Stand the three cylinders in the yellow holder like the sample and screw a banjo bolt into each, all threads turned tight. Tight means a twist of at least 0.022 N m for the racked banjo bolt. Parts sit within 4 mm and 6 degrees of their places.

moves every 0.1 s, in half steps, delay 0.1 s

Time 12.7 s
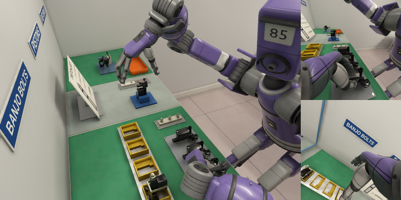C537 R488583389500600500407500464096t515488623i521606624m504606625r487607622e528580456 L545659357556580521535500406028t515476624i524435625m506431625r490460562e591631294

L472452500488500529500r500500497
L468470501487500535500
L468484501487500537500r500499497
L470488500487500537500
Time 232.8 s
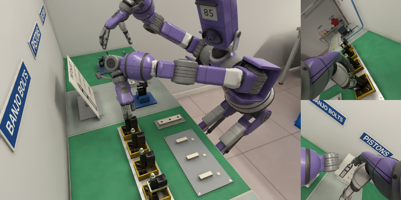C537 R459583461500600500406500465096t515488623i521606624m504606625r487607622e500580528 L466645414501600501456500590022t515471624i524435626m507435625r490459566e528598419

L500498502500486502500
hold
hold
L500502500500504498500t500499500i500503500m500502500
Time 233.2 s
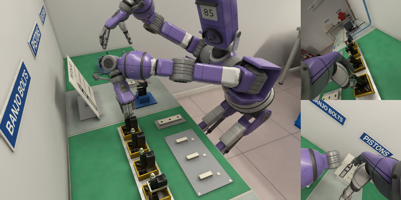C537 R459583461500600500406500465096t515488623i521606624m504606625r487607622e500580528 L466644414500600500446500584022t515471624i524435626m507435625r490459566e527600427

Lt500496500i500507500m500505500
L500500500500504500500t500496500m500505500
L500500500500506500500t500496500i500507499m500505500
L500500500500508500500t500496500i500507499m500505500
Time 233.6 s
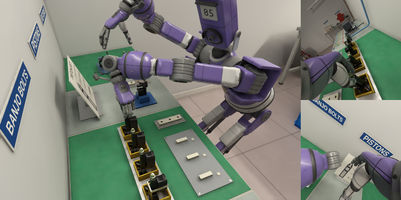C537 R459583462500600500406500465096t515488623i521606624m504606625r487607622e500580528 L466645414501600500448500586014t515468624i524441626m507439625r490459566e527600426

L500500500500512500500t500496500i500506500m500505500
L500500500500534500500t500501500i499500500m500506500e515480445
L500500502500558502500t500497499i499502499m499502499
L500500502502572502500t500491497i498505498m499503498r500500498e532456423
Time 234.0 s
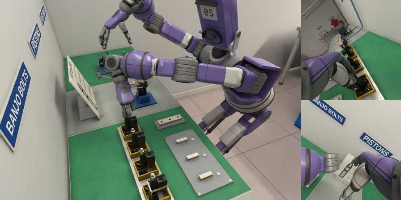C537 R459583462500600500406500465096t515488623i521606624m504606625r487607622e500580528 L466645414501600500466501594008t515467625i524444626m507444626r490460566e528597419

L500500500502586500500t501485495i499507497m499504497r500500497
L502500500502604500500t501485495i498508497m500505497
L502500502502616500500i498508497m500506497r500500497
L504500500502620500500r500500497
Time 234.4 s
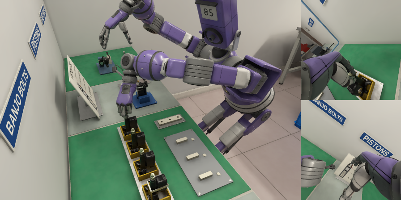C537 R459583462500600500406500465096t515488623i521606624m504606625r487607622e500580528 L466645414501600500533500594005t516464624i524445625m506444625r490459563e537589401

L504500500502622500500
L504500500502620500500r500500497e565522412
L502500498502616500500
L502500498502608500500
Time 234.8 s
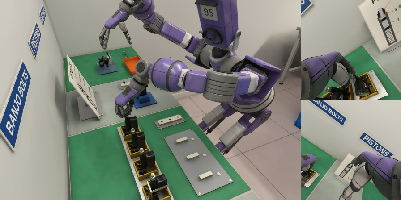C537 R459583462500600500406500465096t515488623i521606624m504606625r487607622e500580528 L467645414501600500590499544005t516464624i524445626m506444625r490459560e550591381

L500500496502600500500t500487496r500499498
L498500496502594500500e506546479
L498500498502592500500
L498500498502596500500r500499499e465576511
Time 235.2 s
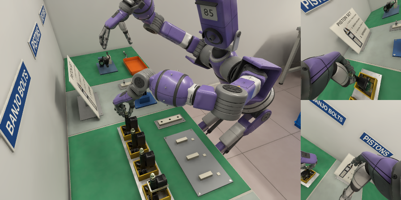C537 R459583462500600500406500465096t515488623i521606624m504606625r487607622e500580528 L467644414501600499592499462005t515465624i524445626m506444625r490458557e556600372

L498500498502604500500e447582533
L500504498502586500500
L500500500502542500500
L502500500
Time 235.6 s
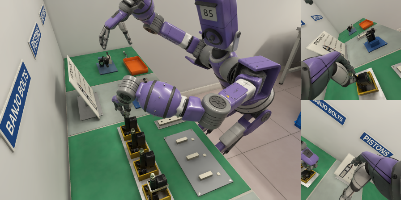C537 R459584462500600500406500465096t515488623i521606624m504606625r487607622e500581527 L467645414500600501552500414005t515464624i524445626m506444625r490458556e547613377

hold
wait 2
Lt500494498i499504499m500503499
L500500500500496500500t500499500i500501500m500501500
L500500500500494500500t500501500i500499500m500499500
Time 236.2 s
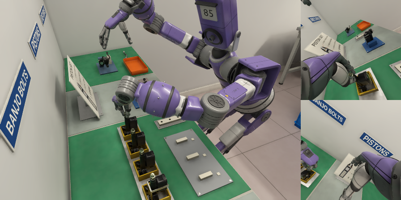C537 R459583462500600500406500465096t515488623i521606624m504606625r487607622e500581527 L467645414501600501550500414006t515464624i524444626m506444625r490458556e546613378

L500500500498486500500t500502500i500499500m500498500
L500500500498454500500t500502500i500498500m500498500
L500500500498418500500t500503500i500497500m500497500
L502500500500404500500i499496499m500497499
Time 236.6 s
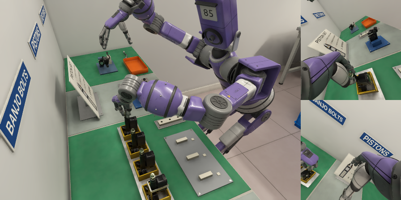C537 R459584462500600500406500465096t515488623i521606624m504606625r487607622e500581527 L467645414501600500565499424010t515467624i524442626m506441626r490458556e549613375

L502500502502402500500t500501500e523462486
L500500504500398500500e506470501
L498500504500390500500t500499500
L498502502500386500500
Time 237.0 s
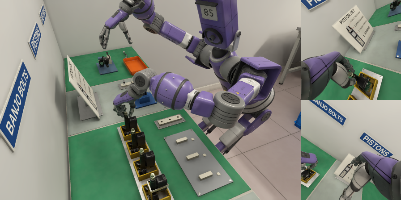C537 R459583462500600500406500465096t515488623i521606624m504606625r487607622e500580528 L467644414501600500599499486016t515469624i523438625m506438625r490458556e554607372

L498498502498382500500i500501500
L498498502498380500500e438474573
L496498500498378500500e433476590
L498500500498378498500e434480602
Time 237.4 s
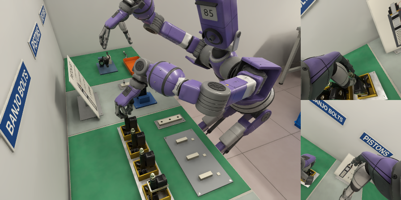C537 R459583462500600500406500465096t515488623i521606624m504606625r487607622e500580528 L467645414501600500582499557015t515468624i523438625m506438625r490458556e544602382

L498502502498376498500i500499500r500501501e439472617
L500500502498384498500i501498500r500501504e450476619
L500498502498408500500t500501500r500501505e464490599
L500500502500434500500r500501506
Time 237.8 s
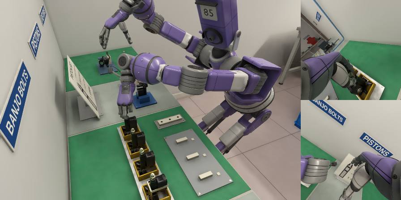C537 R459583462500600500406500465096t515488623i521606624m504606625r487607622e500580528 L466645414501600500498500600015t515468624i523438625m506438625r490459558e532597405

L500500500500448500500r500501505e479510566
L500504500500452498500m500499501r500501504
L500500500498458500500r500500503
L498500502
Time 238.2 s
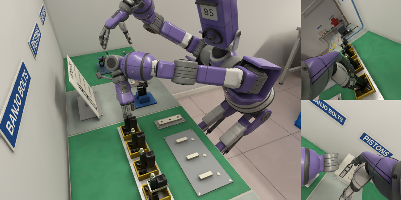C537 R459583461500600500406500465096t515488623i521606624m504606625r487607622e500580528 L466645414501600500455500590017t515469624i524437625m506438625r490460564e528599421

L498496500500494502500
hold
hold
L500500500500504498500t500496500i500504500m500505500
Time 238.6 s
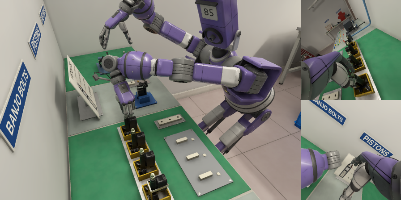C537 R459583462500600500406500465096t515488623i521606624m504606625r487607622e500580528 L466645414500600500446500584017t515469624i524437625m506437626r490460566e526601427

L500500500500506498500i500505500m500506500
L500500500500506500500t500496500i500505500m500506499
L500500498500512500500t500496500i500505500m500506499
L500500498500534500500t500501500i500506500m500505500
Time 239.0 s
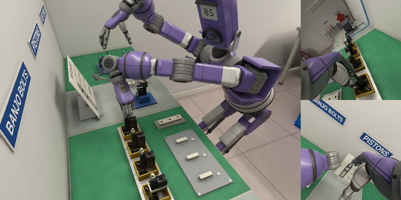C537 R459583462500600500406500465096t515488623i521606624m504606625r487607622e500580528 L466645414501600500449500586010t515466624i524441625m506442626r490460566e527600425

L500500500500556500500t500499500i499501500m501500500e528464421
L502500502502568502500t500493498i499502499m500501499r500500499
L500500502502584502500t501486496i498504498m500503498r500500497
L502500502502602500500t501484495i498508497m499506497
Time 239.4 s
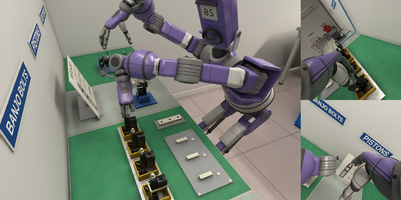C537 R459583461500600500407500465096t515488623i521606624m504606625r487607622e500580528 L466645414501600500483500599008t515466625i524442626m507444625r490460566e531593411

L502500502502614500500r500500497
L502500500502618500500i498509496m499508496r500500497
L504500500502618500500e564506406
L504500500502622500500i499509497m500507497r500500497
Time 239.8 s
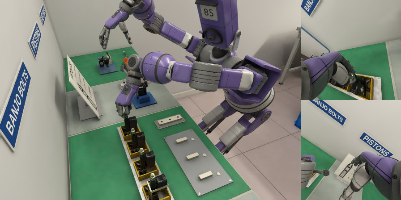C537 R459583462500600500407500465096t515488623i521606624m504606625r487607622e500580528 L467645414501600500560499580005t515464624i524443626m506445625r490459562e543589391

L504502500502618500500e558530425
L502502498502606500500r500499497
L500502498502602500500
L500502498502598500500
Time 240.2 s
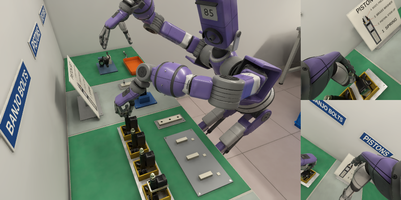C537 R459583461500600500406500465096t515488623i521606624m504606625r487607622e500580528 L467644414501600499600499508004t515464624i525443626m506447624r490459559e555594375

L500502498502594500500m500503498r500499498
L498500498502596500500e469576509
L498500498500602500500e443586533
L500502496500588500500e444560545
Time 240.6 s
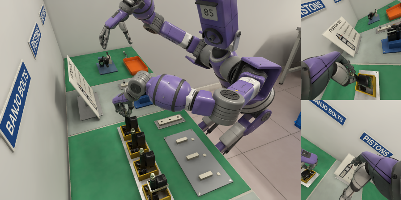C537 R459583462500600500406500465096t515488623i521606624m504606625r487607622e500580528 L467644414501600500580499440004t515463624i525443626m506447624r490458556e553608373

L502502500502552500500
hold
hold
L500502500498500500500
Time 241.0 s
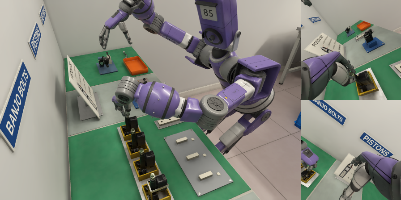C537 R459583462500600500406500465096t515488623i521606624m504606625r487607622e500581528 L467644414501600501550501413004t515463624i525443626m506447624r490458556e546615378

Lt502486495i497510496m500503500r500499500
Lt501492498i498506498m500502500
L500500500500496500500t500499500i500501500m500501500r500501500
L500502500500494500500t500501500i500499500m500499500r500501500
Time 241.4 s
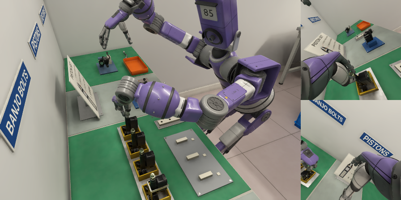C537 R459583462500600500406500465096t515488623i521606624m504606625r487607622e500581528 L467645414500600500550500413004t515463624i525443626m506447624r490457556e545615379

L500502500500494500500t500501500i500498500m500498500
L500502500500494498500t500501500i500498500m500497500
L500500500500494498500t500502500i500497500m500496500
L500500502498478500500t500507500i500493500m500491501r500501503
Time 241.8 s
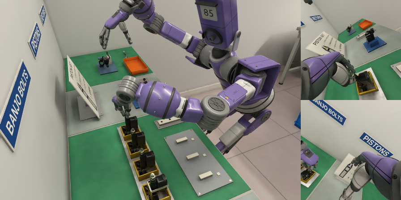C537 R459583462500600500406500465096t515488623i521606624m504606625r487607622e500581528 L467645414501600500554500416008t515466625i525441626m506446624r490458556e546615378

L502500502498440500500t500505499i499494499m500489501r500501505
L502500502500410500500t500503500i499497500m500489502r500501507
L502498502500398502500i499500500m500496501r500501506
L500498502500396500500m500500501r500501505
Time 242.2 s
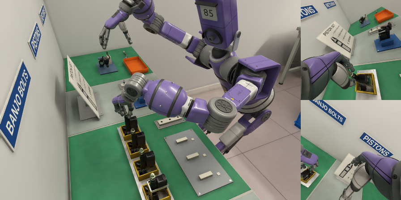C537 R459583462500600500406500465096t515488623i521606624m504606625r487607622e500581528 L467645414501600500582499442021t515471624i524435625m506434625r490459561e552614373

L498498504500390500500m500502500e491478511
L498500504500384500500m500502500
L498500502500380500500
L498500500498380500500e439470567
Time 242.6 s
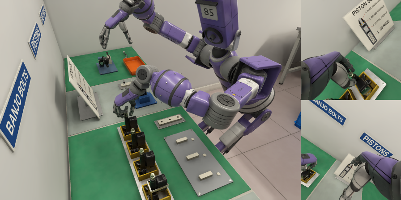C537 R459583462500600500407500465096t515488623i521606624m504606625r487607622e500580528 L467645414501600500598499519021t515471625i524435626m506435625r490460566e551609374

L496500502498380500500e438468579
Re500500498 L498500502498378498500e438460597
L498502502498378496500e443444615
L500500500498378498500e448450625
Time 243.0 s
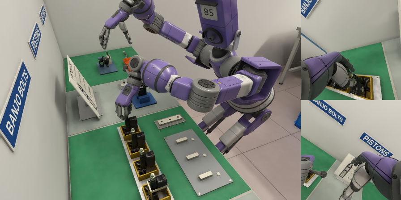C537 R459583462500600500406500465096t515488623i521606624m504606625r487607622e500580528 L467645414500600501548499588021t515471625i524435626m506435625r490460566e538603390

L500494500498398500500e459478608
L500496502498428500500
L500500500498446500500e477512566
L500504498500450498500e482510574
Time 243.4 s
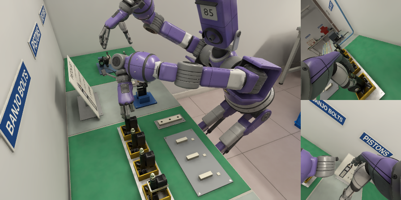C537 R459583462500600500406500465096t515488623i521606624m504606625r487607622e500580528 L466644414501600500476500597021t515471625i524435626m506435625r490460566e530597412

L500502500500454498500
L498498502500470500500
hold
hold
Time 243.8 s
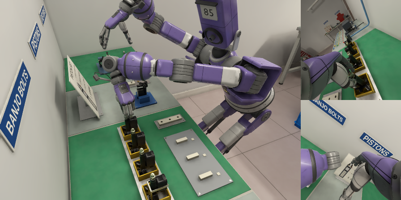C537 R459583462500600500406500465096t515488623i521606624m504606625r487607622e500580528 L466645415501600501447500585021t515471625i524435626m506435625r490460566e526601427

hold
L500500500500502500500t500497500i500504500m500502500
L500500500500504500500t500494500i500506500m500505500
L500500500500506500500i500507500m500505500
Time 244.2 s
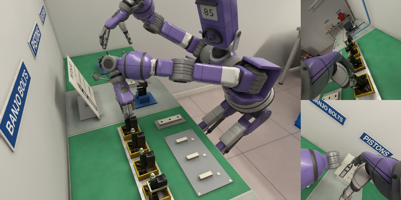C537 R459583462500600500406500465096t515488623i521606624m504606625r487607622e500580528 L466645414501600500447500585020t515470625i524436626m506436625r490460566e526601427

L500500500500506500500t500494500i500507500m500505500
L500500500500506502500t500495500i500507500m500505500
L500500500500512500500t500500499m500505500
L500502500500534500500t501496498i499504498m500501499e516480447
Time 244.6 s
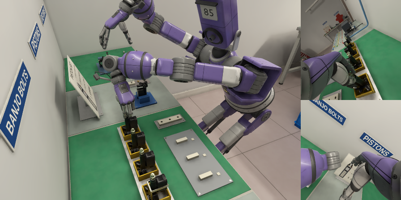C537 R459583462500600500406500465096t515488623i521606624m504606625r487607622e500580528 L466645414501600500451500587008t515465625i525443627m506441626r490460566e527599424

L500502500500558500500t501490497i498505498m500503498r500499499
L500500500502572502500t502484495i498507497m500504497r500500497
L502498500502588500500t502483495i498508497m500506497
L502500500502604500500r500500497
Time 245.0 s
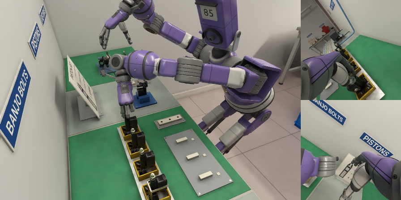C537 R459583462500600500406500465096t515488623i521606624m504606625r487607622e500581528 L466645414501600500486500599006t515464624i524445626m506443625r490460565e532593411

L502500500502614500500t501485495r500500497
L504500500502618500500
L504502500502622500500r500500497e566508404
L502502500502622500500
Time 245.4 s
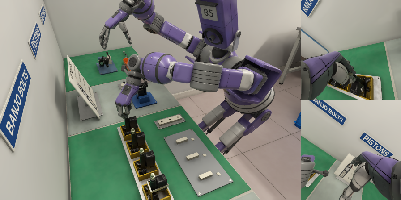C537 R459583462500600500406500465096t515488623i521606624m504606625r487607622e500581528 L467645414501600500553499585004t515463624i524445626m506442625r490460561e543589390

L502500498502612500500r500499497
L502500496502606500500e542540444
L500500496502600502500
L498502496502596500500r500499499
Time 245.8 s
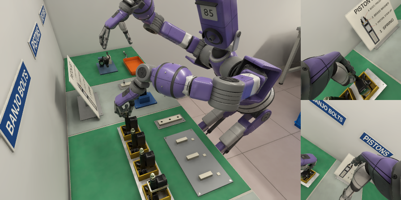C537 R459583461500600500406500465096t515488623i521606624m504606625r487607622e500581528 L467645414501600499600499505004t515463624i524445626m506442625r490459558e555595375

L498502498502594500500
L498500498502596500500e465578511
L498500496502602500500t500486495r500499499e443582535
L500504498502584500500
